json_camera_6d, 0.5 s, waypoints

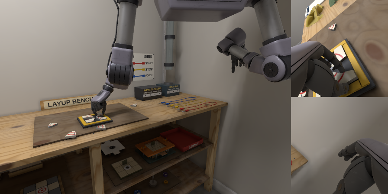R 552 -179 949, 18 88 43, 65 -44 62, 96, tips 15 -12 123, 26 105 124, 5 106 125, -16 106 122, -40 102 103. L -266 94 905, 5 97 25, 80 -19 57, 11, tips 15 -28 124, 22 -64 126, 5 -45 63, -12 -43 55, -28 -40 51. Base. Camera 338, 0 -97 -23
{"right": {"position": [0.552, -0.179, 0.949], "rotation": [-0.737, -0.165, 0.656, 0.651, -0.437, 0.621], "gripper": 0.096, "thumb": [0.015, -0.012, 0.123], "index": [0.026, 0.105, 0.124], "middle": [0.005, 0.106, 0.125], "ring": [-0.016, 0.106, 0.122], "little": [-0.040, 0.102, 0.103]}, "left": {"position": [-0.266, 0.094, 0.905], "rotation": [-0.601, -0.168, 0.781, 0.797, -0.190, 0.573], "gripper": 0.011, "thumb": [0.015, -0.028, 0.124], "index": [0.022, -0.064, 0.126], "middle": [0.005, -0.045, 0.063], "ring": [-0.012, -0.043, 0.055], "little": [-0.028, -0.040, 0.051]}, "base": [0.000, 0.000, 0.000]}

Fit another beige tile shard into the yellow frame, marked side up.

{"right": {"position": [0.552, -0.179, 0.949], "rotation": [-0.737, -0.165, 0.656, 0.651, -0.437, 0.621], "gripper": 0.096, "thumb": [0.015, -0.012, 0.123], "index": [0.026, 0.105, 0.124], "middle": [0.005, 0.106, 0.125], "ring": [-0.016, 0.106, 0.122], "little": [-0.040, 0.102, 0.103]}, "left": {"position": [-0.265, 0.094, 0.904], "rotation": [-0.601, -0.168, 0.781, 0.797, -0.189, 0.573], "gripper": 0.014, "thumb": [0.016, -0.027, 0.124], "index": [0.022, -0.067, 0.126], "middle": [0.005, -0.045, 0.063], "ring": [-0.012, -0.043, 0.055], "little": [-0.028, -0.040, 0.051]}, "base": [0.000, 0.000, 0.000]}
